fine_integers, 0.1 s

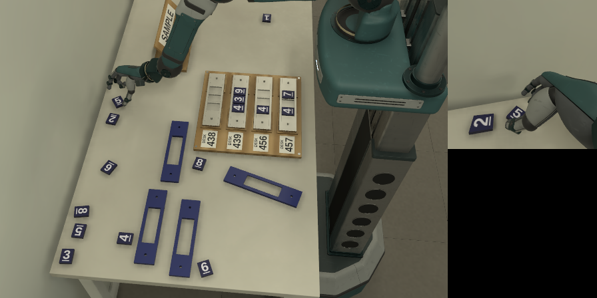R 733 -92 826, 45 30 -84, 74 -65 17, 43, tips 15 7 124, 15 86 125, 7 43 74. Base. Camera 294 917 1989, 5 -58 -81, -100 -10 0
73333,-9228,82605,-26494,-12830,-8527,4293,1547,684,12436,1502,8619,12514,660,4334,7369,0,0,0

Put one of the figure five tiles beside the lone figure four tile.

73316,-9287,81862,-25958,-9236,-10219,4295,1544,695,12437,1505,8640,12514,661,4335,7381,-3,0,-2
